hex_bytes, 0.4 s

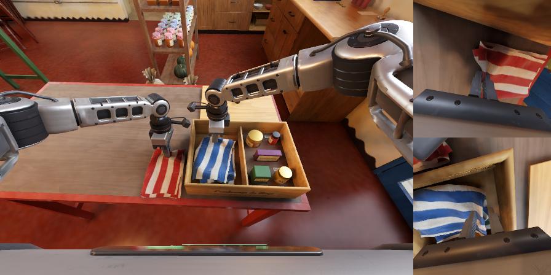R 32 481 352, 0 100 0, 4 0 100, 27. L -154 525 300, -1 97 -25, -4 -25 -97, 6. Base. Head 0 54. Camera 1340, 0 81 58, 100 0 0

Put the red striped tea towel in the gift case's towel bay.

7F97E55A7800800800C1F800800800800800800EEC800800800800800
